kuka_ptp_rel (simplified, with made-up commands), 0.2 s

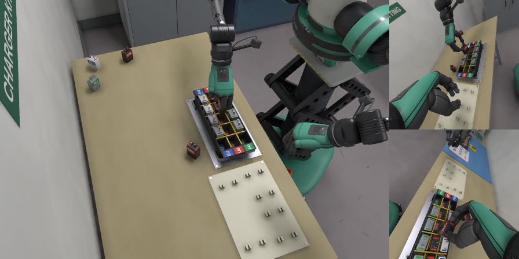R joints 100 17 -87 88 90 -69 1, 483 87 954, -7 -20 -98, 33 92 -21, 24, tips 15 26 124, 24 65 125, 6 65 125, -10 43 56, -22 42 51. L joints 59 107 -48 115 130 -60 -48, 401 372 1004, 3 -4 -100, -62 78 -5, 13, tips 15 -33 124, 24 -61 126, 6 -61 125, -10 -41 66, -22 -39 60. Torso joints 222. Base. Camera 857 701 1751, -24 -54 -80, -92 40 0

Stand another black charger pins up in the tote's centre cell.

R: PTP_REL {A1 -1.95, A2 -1.52, A3 0.66, A4 -2.26, A5 2.08, A6 -0.51, A7 -9.40}
R: GRIP(9.4)
L: PTP_REL {A1 0.04, A2 0.09, A3 -0.10, A4 -0.01, A5 0.12, A6 0.02, A7 -0.15}
L: GRIP(13.7)
